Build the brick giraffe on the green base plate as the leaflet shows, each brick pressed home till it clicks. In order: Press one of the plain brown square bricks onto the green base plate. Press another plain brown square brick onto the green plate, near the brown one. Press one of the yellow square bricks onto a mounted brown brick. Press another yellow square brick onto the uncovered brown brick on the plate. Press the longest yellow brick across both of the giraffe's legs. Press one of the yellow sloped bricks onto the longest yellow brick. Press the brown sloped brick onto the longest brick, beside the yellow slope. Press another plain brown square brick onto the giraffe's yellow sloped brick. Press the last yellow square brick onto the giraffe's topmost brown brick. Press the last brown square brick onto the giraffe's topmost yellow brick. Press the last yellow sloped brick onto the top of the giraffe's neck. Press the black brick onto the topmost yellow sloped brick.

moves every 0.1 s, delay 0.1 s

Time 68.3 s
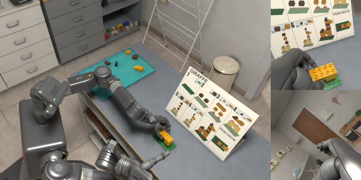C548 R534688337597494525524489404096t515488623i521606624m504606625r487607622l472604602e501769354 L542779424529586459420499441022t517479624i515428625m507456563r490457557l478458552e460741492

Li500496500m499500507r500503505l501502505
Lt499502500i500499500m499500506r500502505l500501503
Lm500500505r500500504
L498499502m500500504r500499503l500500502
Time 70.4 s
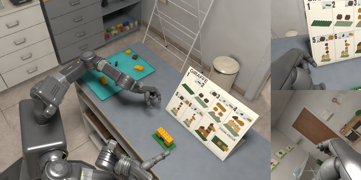C548 R534688337597494525524489404096t515488623i521606624m504606625r487607622l472604602e501770354 L529766470538582458427499431029t516484624i515423625m506456574r490459566l479461559e434739525

L485499555499496498500
L484500555499495498500
L484502554499495498500e463504519
L485502555498496498500e463502516
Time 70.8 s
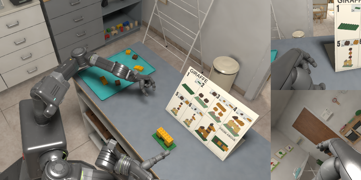C548 R533688337597494525524489404096t515488623i521606624m504606625r487607622l472604602e501770354 L524766492544580459432500427029t516484624i515423625m506456574r490459566l479461559e418741534

L485502555498496498500
L485502554499496498500
L485504554499496499500
L485505555499496498500
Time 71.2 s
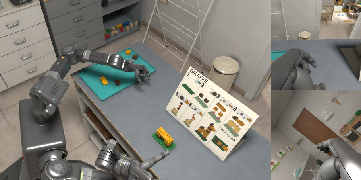C548 R533688337597494525524489404096t515488623i521606624m504606625r487607622l472604602e501770354 L518768515548578460436499423029t516484624i515423625m506456574r490459566l479461559e404743539

L485505554498495498500
L485505553499495498500e476501504
L485506554499495498500e478499503
L485507553499496498500
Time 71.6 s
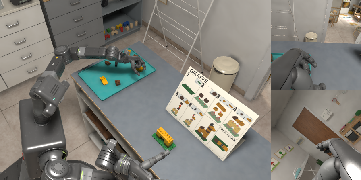C548 R533688337597494525524489404096t515488623i521606624m504606625r487607622l472604602e501770354 L512770538552576462441500419029t516484624i515423625m506456574r490459566l479461559e393744541

L485509552499496498500
L485512552499496498500
L487515544499496498500
L490516533499496498500
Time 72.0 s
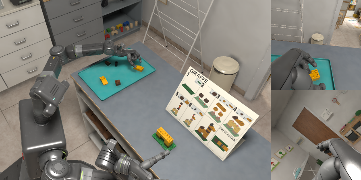C548 R533688337597494525524489404096t515488623i521606624m504606625r487607622l472604602e501770354 L506776559556574463446499416029t516484624i515423625m506456574r490459566l479461559e388746541

L495513518
L498506507
hold
hold
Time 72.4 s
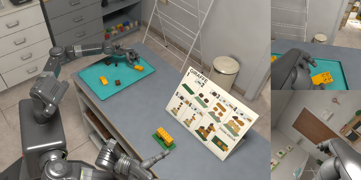C548 R533688337597494525524489404096t515488623i521606624m504606625r487607622l472604602e501770354 L505779564558573464447500415029t516484624i515423625m506456574r490459566l479461559e387747541

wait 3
L500498498
L500498497
L500498497
L500498498
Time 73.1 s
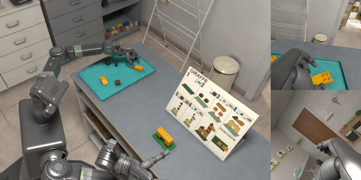C548 R533688337597494525524489404096t515488623i521606624m504606625r487607622l472604602e501770354 L505779564558573464447500415029t516484624i515423625m506456574r490459566l479461559e387747541

hold
hold
L504506495
L509513492501500499500
L509516493
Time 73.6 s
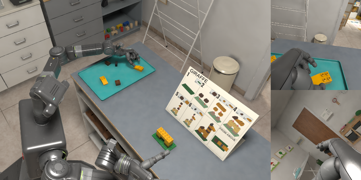C548 R533688337597494525524489404096t515488623i521606624m504606625r487607622l472604602e501770354 L507781563558573464447500415029t516484624i515423625m506456574r490459566l479461559e389748541

L505513496
L502511497
L500509498
hold
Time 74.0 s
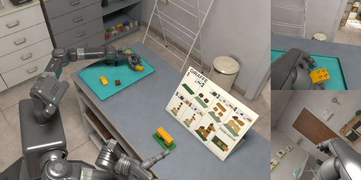C548 R533688337597494525524489404096t515488623i521606624m504606625r487607622l472604602e501770354 L509787561558573464447501415029t516484624i515423625m506456574r490459566l479461559e390750541

hold
L500498499
Le503496501
hold
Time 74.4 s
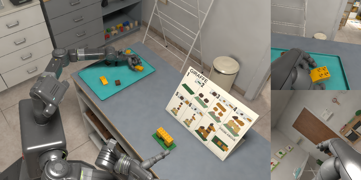C548 R533688337597494525524489404096t515488623i521606624m504606625r487607622l472604602e501770354 L509788561558573464447501415029t516484624i515423625m506456574r490459566l479461559e390749541

hold
hold
hold
hold
hold
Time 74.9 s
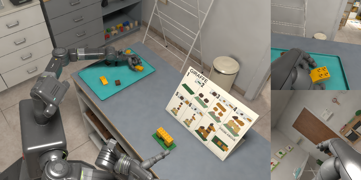C548 R533688337597494525524489404096t515488623i521606624m504606625r487607622l472604602e501770354 L509788561558573464447501415029t516484624i515423625m506456574r490459566l479461559e390749541

L499498499
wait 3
Lt499495500i500505500
L499499499t499489500i500510500
Lt499489500i500511500
Lt500498500i500502500
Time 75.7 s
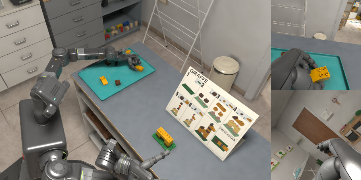C548 R533688337597494525524489404096t515488623i521606624m504606625r487607622l472604602e501770354 L509788561559573464447501415017t515475624i515431625m506456574r490459566l479461559e390749541

Lt501495499i501506499m500500499r500500498l500499499
Lt501489497i502511497m500500497r500500497l501500497
L500491498t501488497i502512497r500500497l501499497
L501479495t501487497i501513497m500500497r500500497
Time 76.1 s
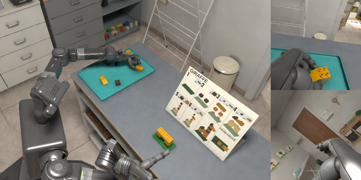C548 R533688337597494525524489404096t515488623i521606624m504606625r487607622l472604602e501770354 L509788561558573464447500415015t515474624i516432625m506456571r490459563l479461557e390749541

L503470484500501500500m500500497r500500497l501499498
L507470467500503500500m500500497r500500497l500500498
L511475453500504500500m500500497r500500497l500500498
L513480446500505500500
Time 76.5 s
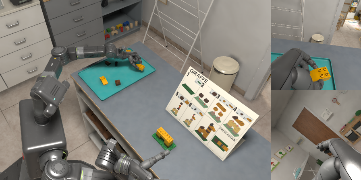C548 R533688337597494525524489404096t515488623i521606624m504606625r487607622l472604602e501770354 L511777550557573463445501417015t515474624i515433625m506456568r490460560l479460554e391746541

L514485444500504500500m500500497r500499497l500499498
L513488445500504500500e517496498
L513489443500505500500m500500497l500499498
L513490444500505500500m500499498r500499498
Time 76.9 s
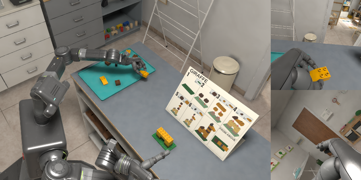C548 R533688337597494525524489404096t515488623i521606624m504606625r487607622l472604602e501770354 L517771527555573459440501420015t515474624i515433625m506456564r490459557l478459552e398745540

L513491445500504500500
L513492444500504500500
L513493444500505500500e530498491
L513494444500505500500e532496489
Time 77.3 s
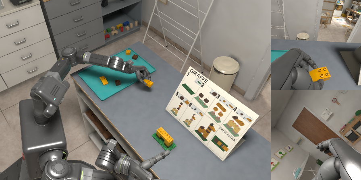C548 R534688337597494525524489404096t515488623i521606624m504606625r487607622l472604602e501770354 L523769504552573456435501424015t515474624i515433625m506455563r490458556l478459551e409746538

L513493444500504499500e534497487
L513495444500504500500e536499485
L513495444500504500500e537499482
L513495444500504500500e537499479
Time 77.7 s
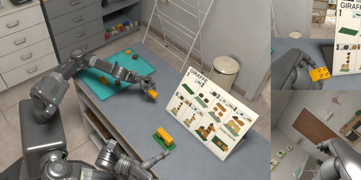C548 R534688337597494525524489404096t515488623i521606624m504606625r487607622l472604602e501770354 L529767481549573453431501428015t515474624i515433625m506455563r490458556l478459551e424744531

L513495445500504500500e536499477
L513497445500504500500e536499474
L513498445500505499500e535499472
L513498444500505499500e534499469
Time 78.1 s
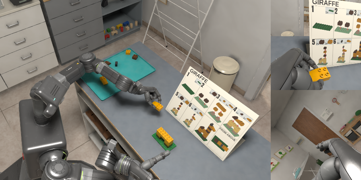C548 R534688337597494525524489404096t515488623i521606624m504606625r487607622l472604602e501770354 L535766457547573450426501433015t515474624i515433625m506455563r490458556l478459551e439744521

L512499445500504500500e533499466
L512499444500504500500e532499463
L512502446500504500500e529501462
L513503447499504500500e526502461
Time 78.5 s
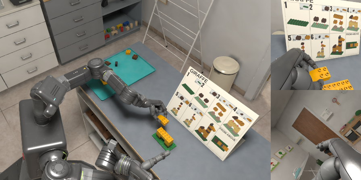C548 R534688337597494525524490404096t515488623i521606624m504606625r487607622l472604602e501770354 L540766434543573447422501437015t515474624i515433625m506455563r490458556l478459551e452743506

L510505456499503499500e520503467
L506508468500502499500
L503507483
L501502494500501500500
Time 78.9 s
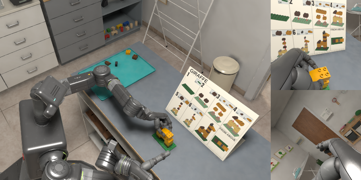C548 R534688337597494525524490404096t515488623i521606624m504606625r487607622l472604602e501770354 L544769420542573446420501440015t515474624i515433625m506455563r490458556l478459551e458745495

hold
hold
L498499501
L499500501
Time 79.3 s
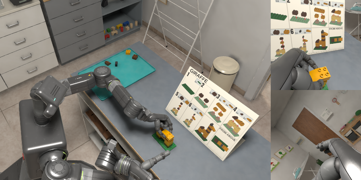C548 R534688337597494525524489404096t515488623i521606624m504606625r487607622l472604602e501770354 L544770420541573445420501440015t515474624i515433625m506455563r490458556l478459551e458745495

L499503502499501499500
L500505503499502498500
L499506503
L499504501
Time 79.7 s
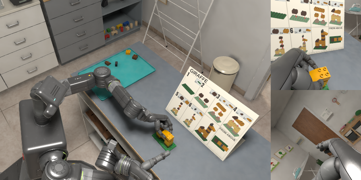C548 R534688337597494525524489404096t515488623i521606624m504606625r487607622l472604602e501770354 L544772420542572444419502442015t515474624i515433625m506455563r490458556l478459551e458747496

L499503501
L499502500
L499502501
hold
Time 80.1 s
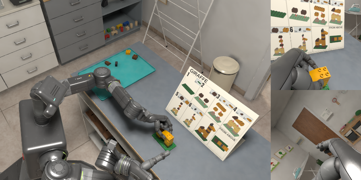C548 R533688337597494525524489404096t515488623i521606624m504606625r487607622l472604602e501770354 L544773420542572444419502442015t516474624i515433625m506455563r490458556l478459551e458748497

hold
L499503500t500479494i504521493r499499500
L499506500t501469489i505530488
L499508500t502469488i505530487
L499510500t501468488i503531487
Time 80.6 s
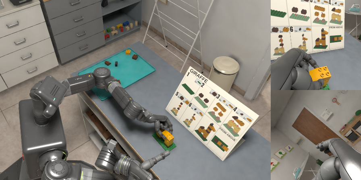C548 R533688337597494525524489404096t515488623i521606624m504606625r487607622l472604602e501770354 L544773420542571444419502442014t517473624i519433625m506455563r490457556l478459551e457749497

L499513500
L499515501
L499516501t502469488
L499512501
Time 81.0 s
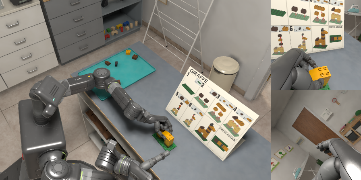C548 R533688337597494525524489404096t515488623i521606624m504606625r487607622l472604602e501770354 L544774420543571443418503442014t517473624i515433625m506455563r490457556l478459551e457750497

L499509500500499502500e501500499
L499506500
hold
hold
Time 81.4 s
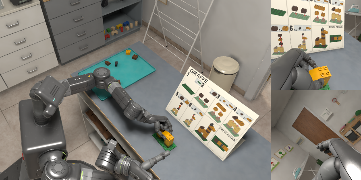C548 R534688337597494525524489404096t515488623i521606624m504606625r487607622l472604602e501770354 L544774420542571443419502442014t517473624i515433625m506455563r490457556l478459551e457749497

hold
L499503500t501484495i503517495
L499500500t500501500i500501500
L499499500i500499500
Lt500501500i499499500
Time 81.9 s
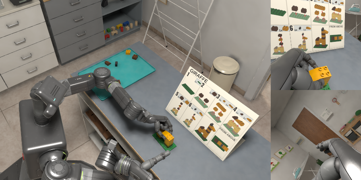C548 R534688337597494525524490404096t515488623i521606624m504606625r487607622l472604602e501770354 L544774420542571444419502442017t517475624i515432625m506455563r490457556l478459551e458749497

Lt500501500i500498500
Lt500502500i500498500
Lt499509500i500492500m500501504r500501502l500501502
Lt498507500m500501507r500502506l501502505
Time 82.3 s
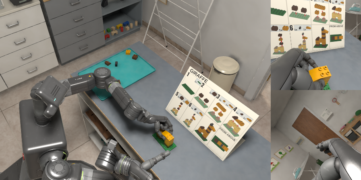C548 R534688337597494525524489404096t515488623i521606624m504606625r487607622l472604602e501769354 L544774420542571444419501441025t517481624i515425625m506456565r490458557l478459552e458748497

Li500496500m500501507r500500505
Li500499500m500500506r500501503
Lm500500504r500500502l500500502
L498499502m500500503r500500502
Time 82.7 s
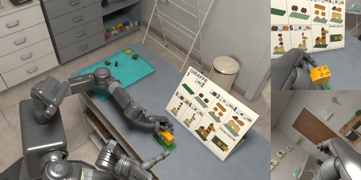C548 R534688337597494525524489404096t515488623i521606624m504606625r487607622l472604602e501769354 L544774420542571444419501441028t516483624i515423625m506457573r490459562l479461557e458748497

Lr500500502l500500502
Lr500500502
L499499501r500500502l501500502
hold
Lr500501501
L498492502r500501501
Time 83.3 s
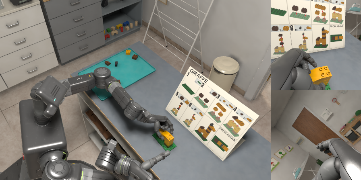C548 R534688337597494525524489404096t515488623i521606624m504606625r487607622l472604602e501769354 L544774421542571444419501441028t515483624i515423625m506457574r490459565l479461559e457748497

L497481503501501500500
L491476514502504501500
L482482531503508502500e482485531
L476488545504511503500
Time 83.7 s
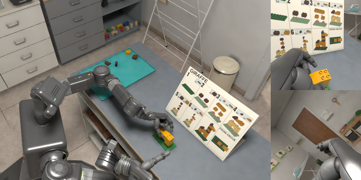C548 R534688336597494525524490404096t515488623i521606624m504606625r487607622l472604602e501769354 L542768424539573444417502444028t515483624i515423625m506457574r490460566l479461560e454744503

L473493550505512503500
L473495549505512503500
L473496548506512503500e463493537
L473496548506512502500e462493533
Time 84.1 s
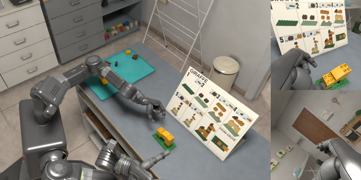C548 R534688337597494525524489404096t515488623i521606624m504606625r487607622l472604602e501770354 L529765447525579444408501461028t515483624i515423625m506457574r490460566l479461560e440741520

L472497549506513502500e461495530
L472498549506513502500e461499527
L473498549506513502500e464500522
L473499548506512502500e464501519
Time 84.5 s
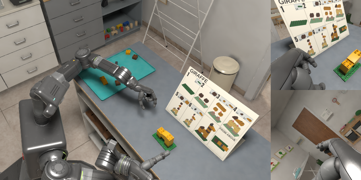C548 R533688337597494525524489404096t515488623i521606624m504606625r487607622l472604602e501770354 L519765464515583447403502476028t515483624i515423625m506457574r490460566l479461560e423740532

L472499548506512501500e465502516
L472499547506512501500e466503514
L473499548506513501500e470503511
L473500547507513501500
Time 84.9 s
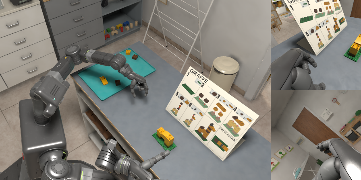C548 R533688337597494525524489404096t515488623i521606624m504606625r487607622l472604602e501770354 L508765485505588452400501492028t515483624i515423625m506457574r490460566l479461560e409741538

L473501547507512500500
L472501547507512500500
L472501547506512500500
L472501547506513499500
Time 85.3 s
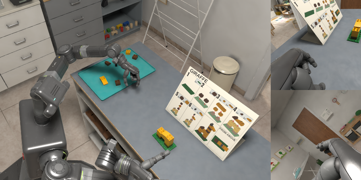C548 R533688337597494525524489404096t515488623i521606624m504606625r487607622l472604602e501770354 L496766505497592460400501510028t515483624i515423625m506457574r490460566l479461560e398742540

L473501547506513499500e482499502
L473501547507513499500e486497502
L472502547507512499500e486499501
L472504546506512499500e490501501
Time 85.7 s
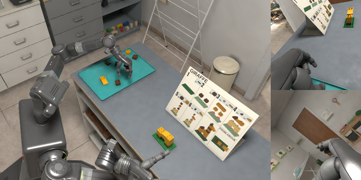C548 R533688337597494525524489404096t515488623i521606624m504606625r487607622l472604602e501770354 L485767525492595469404501528028t515483624i515423625m506457574r490460566l479461560e391742541

L472502546506512498500
L472504546506512498500
L472504547506512497500
L472506547506513497500
